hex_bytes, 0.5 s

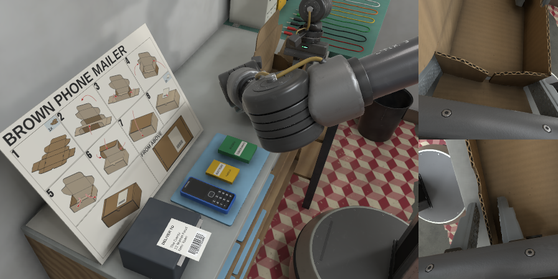R 277 648 913, -8 96 -25, -89 5 45, 25. L 173 656 824, 39 64 66, 88 -5 -48, 105. Base. Camera 1524, 2 70 72, 100 -2 0

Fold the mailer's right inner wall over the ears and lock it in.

8077E655476E8136CDC6E80080080080080080018C800800800
